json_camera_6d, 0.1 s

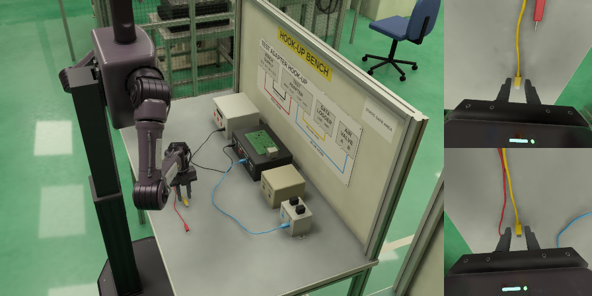R -152 196 1708, 7 89 45, 92 -23 30, 29. L -388 -139 2135, -8 65 75, -92 24 -31, 29. Base. Camera 1237, 0 -79 -61
{"right": {"position": [-0.152, 0.196, 1.708], "rotation": [-0.373, -0.395, 0.839, 0.925, -0.229, 0.304], "gripper": 0.029}, "left": {"position": [-0.388, -0.139, 2.135], "rotation": [0.386, 0.718, -0.579, -0.919, 0.243, -0.311], "gripper": 0.029}, "base": [0.000, 0.000, 0.000]}

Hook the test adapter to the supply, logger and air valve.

{"right": {"position": [-0.150, 0.208, 1.714], "rotation": [-0.376, -0.396, 0.838, 0.924, -0.232, 0.305], "gripper": 0.029}, "left": {"position": [-0.388, -0.130, 2.145], "rotation": [0.387, 0.718, -0.579, -0.919, 0.245, -0.309], "gripper": 0.029}, "base": [0.000, 0.000, 0.000]}
